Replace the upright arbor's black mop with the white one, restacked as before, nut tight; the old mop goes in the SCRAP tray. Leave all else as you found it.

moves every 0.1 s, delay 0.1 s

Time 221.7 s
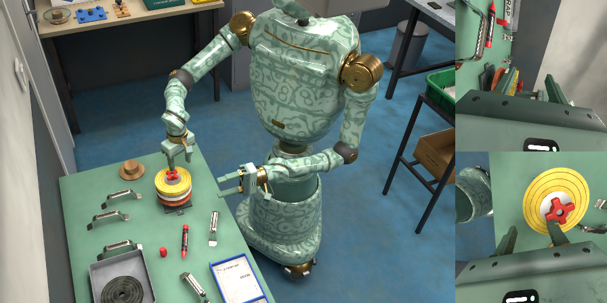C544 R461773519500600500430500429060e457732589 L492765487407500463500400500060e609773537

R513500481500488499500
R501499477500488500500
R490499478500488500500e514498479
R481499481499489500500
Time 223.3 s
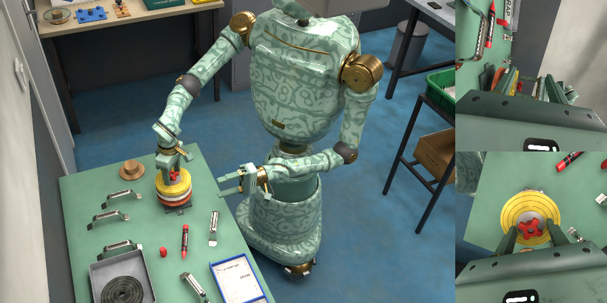C544 R452774506500600500461500408060e464728576 L492766486407500463500400500060e609773537

R500500500500493500500
R501500500500493500496
hold
R500499501500499500496
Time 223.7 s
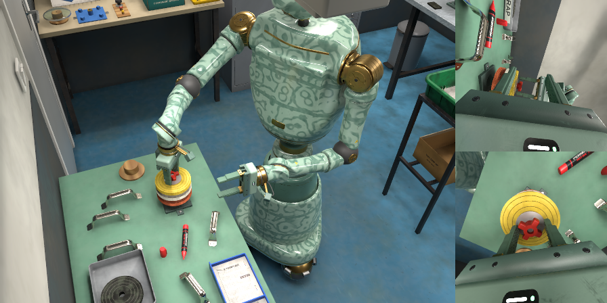C544 R453774506500600500469500405052e464728576 L492766486407500463500400500060e609773537

hold
R500499501500500500496
hold
R501500500500500500496
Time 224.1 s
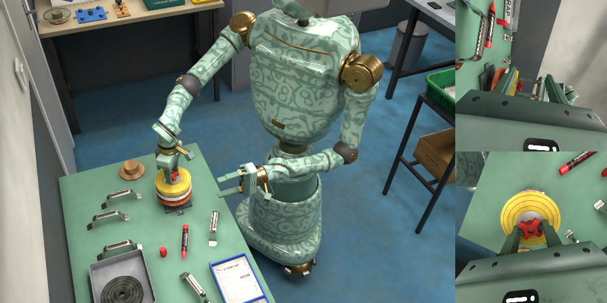C544 R452774506500600500469500405044e464728576 L492766486407500463500400500060e609773537

hold
R500500500500500500496
hold
R501499500500500500496
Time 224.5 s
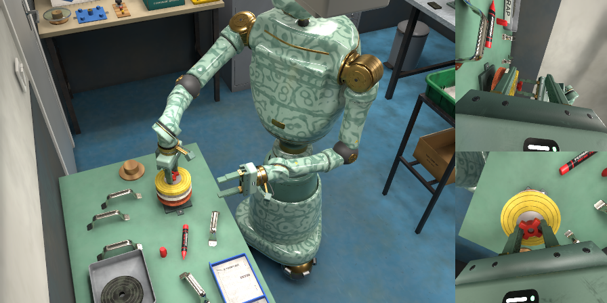C544 R452774506500600501469501405037e464728576 L492765487407500463500400500060e609773537

hold
R501499500499512500496
R501499500499534500500
R501499499499548499500
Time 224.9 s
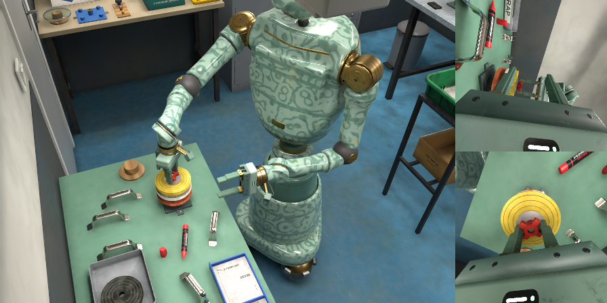C544 R452774506500600500462500407036e464728576 L492766486407500463500400500060e609773537

R501499499499552499500
R501499499499552500500
R501499499499553500500
R501499499499553499500
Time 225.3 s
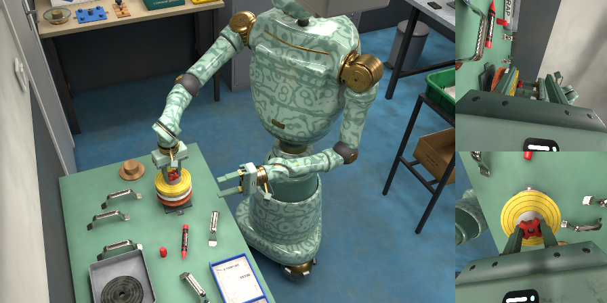C544 R452774506500600500409500459036e463728576 L492765487407500463500400500060e609773537

R501499499499552499500
R501499499499546500500
R501499499499535500500
R501499499499526499500
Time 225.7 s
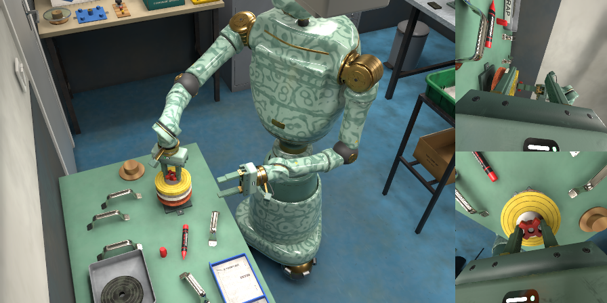C544 R452774506500600501408499540036e463727576 L492765487407500463500400500060e609773537

R501499499499524499500
R501499499499519500500
R501499499499510500500
hold
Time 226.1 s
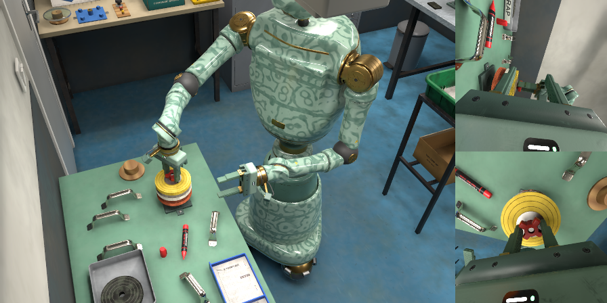C544 R452774506500600501421499561036e463726576 L492766486407500463500400500060e609773537

hold
R501499499499506500534
hold
R500500500499505500500
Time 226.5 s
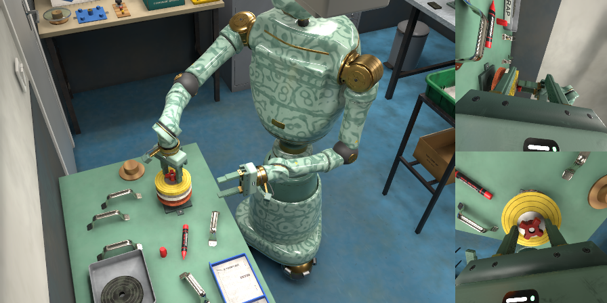C544 R453774506500600500423499564070e463726576 L492765486407500463500400500060e609773537

hold
R500496502
R504476505
R508456510
